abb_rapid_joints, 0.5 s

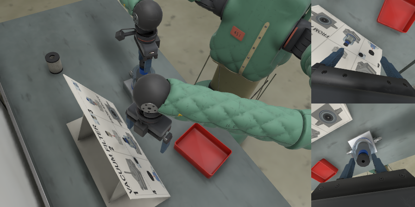R joints -55 126 73 123 113 -89 -82, 608 -216 179, 0 0 -100, -54 -84 0, 50. L joints 107 21 -91 81 105 -98 61, 847 -18 208, 0 0 -100, 0 100 0, 110. Torso joints 443. Camera 1153 170 897, -49 -28 -82, -60 79 9
T_ROB_R: MoveAbsJ [-54.7,126.5,73.0,122.8,113.2,-89.0,-81.6], vmax, fine, tool0;
T_ROB_R: g_MoveTo 50.5;
T_ROB_L: MoveAbsJ [107.2,20.7,-90.5,80.8,104.7,-97.7,61.1], vmax, fine, tool0;
T_ROB_L: g_MoveTo 110.0;
Set_torso [442.9];

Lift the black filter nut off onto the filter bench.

T_ROB_R: MoveAbsJ [-48.5,127.9,65.4,122.8,115.2,-85.0,-18.7], vmax, fine, tool0;
T_ROB_L: MoveAbsJ [107.2,20.7,-90.6,80.9,104.7,-97.7,61.1], vmax, fine, tool0;
Set_torso [443.9];
